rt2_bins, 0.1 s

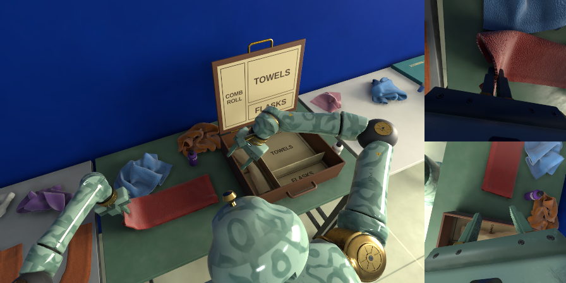R 520 -150 205, 12 46 -88, 85 40 33, 59. L 553 293 85, 1 -14 -99, 1 -99 14, 7. Base. Camera 48 104 924, 62 -21 -75, -37 -93 -5

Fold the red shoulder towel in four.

0 130 121 129 135 132 123 118 128 120 135 128 128 128 245 128 128 128
